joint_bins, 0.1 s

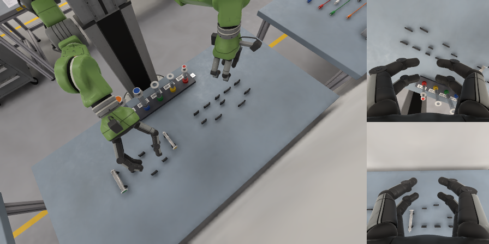R joints 3 -16 66 66 162 74 -114, 676 -218 237, 79 0 -61, 0 -100 1, 42, tips 19 -29 147, 18 29 147, -18 29 147, -18 -29 147. L joints -6 4 71 38 126 136 -112, 588 161 197, 12 5 -99, 41 -91 1, 30, tips 18 23 131, 18 -23 131, -18 -24 131, -18 23 130. Torso joints 798. Base. Camera 817 -165 675, -33 18 -93, 62 78 -7

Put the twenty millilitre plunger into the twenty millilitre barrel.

134 139 126 114 128 140 118 86 128 128 128 128 128 128 128 128 128 128 128 128 128 128 128 128 128 128 128 61 128 128 128 128 128 128 128 128 128 128 128 128 128 128 128 128
